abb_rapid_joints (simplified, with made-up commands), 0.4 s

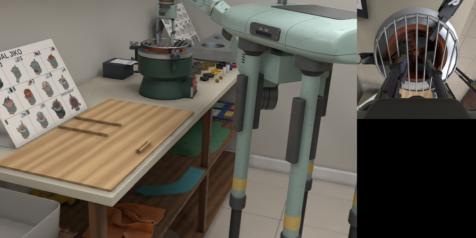R joints 25 117 -80 54 107 -113 74, 817 51 235, 0 0 -100, -64 -77 0, 43. Torso joints 601. Base. Camera -941 945 606, 82 -45 -35, -47 -88 3
MoveAbsJ [25.5,117.0,-79.6,53.9,107.0,-113.3,74.5], v10, fine, tool0;
g_MoveTo 43.0;
Set_torso [600.8];
Set_base [0.0,0.0,0.0];

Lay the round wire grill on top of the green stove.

MoveAbsJ [24.9,117.4,-79.5,52.8,106.8,-113.9,74.0], v20, fine, tool0;
g_MoveTo 58.0;
